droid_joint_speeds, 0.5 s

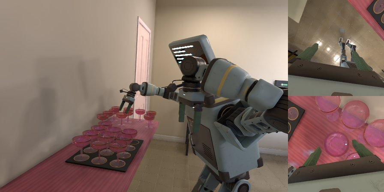R joints 106 89 -79 98 96 -73 -11, 464 -534 123, 41 15 -90, 34 -94 0, 101. L joints 157 67 -102 121 -56 108 -122, 325 317 272, 0 0 -100, 0 -100 0, 110. Torso joints 468. Base. Camera 641 947 465, -22 -96 -14, -98 21 6

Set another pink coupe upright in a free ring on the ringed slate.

[-0.09, -0.05, -0.05, -0.03, -0.03, 0.13, 0.01, 0.26, 0.00, 0.00, 0.00, 0.00, 0.00, 0.00, 0.00, 0.00, 0.000, 0.000, 0.000, 0.000]
